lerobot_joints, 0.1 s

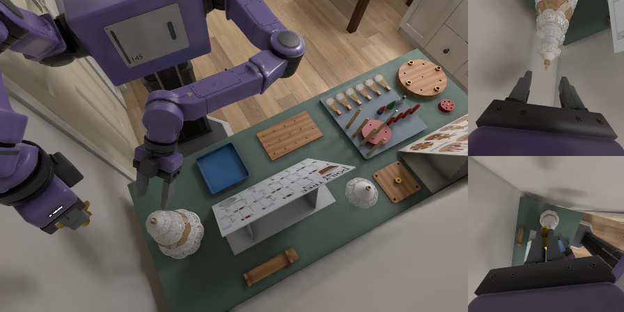R joints 143 -1 17 42 22 -122 -65, 600 -204 588, 9 -18 -98, -88 -47 0, 10. L joints 86 14 101 96 -99 -76 61, 543 -134 378, 50 -50 -71, 71 70 0, 55. Torso joints 816. Camera 768 14 973, -38 10 -92, 39 92 -6
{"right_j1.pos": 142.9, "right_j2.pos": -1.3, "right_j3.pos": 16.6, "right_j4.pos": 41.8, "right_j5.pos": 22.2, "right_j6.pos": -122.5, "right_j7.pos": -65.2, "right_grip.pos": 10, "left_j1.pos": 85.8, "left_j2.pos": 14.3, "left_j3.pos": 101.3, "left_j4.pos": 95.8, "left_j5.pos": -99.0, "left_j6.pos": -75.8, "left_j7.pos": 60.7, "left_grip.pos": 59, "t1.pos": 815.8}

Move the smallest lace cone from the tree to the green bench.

{"right_j1.pos": 142.9, "right_j2.pos": -1.3, "right_j3.pos": 16.6, "right_j4.pos": 41.8, "right_j5.pos": 22.2, "right_j6.pos": -122.5, "right_j7.pos": -65.2, "right_grip.pos": 0, "left_j1.pos": 84.2, "left_j2.pos": 11.0, "left_j3.pos": 99.7, "left_j4.pos": 90.4, "left_j5.pos": -101.8, "left_j6.pos": -72.3, "left_j7.pos": 58.2, "left_grip.pos": 38, "t1.pos": 815.8}
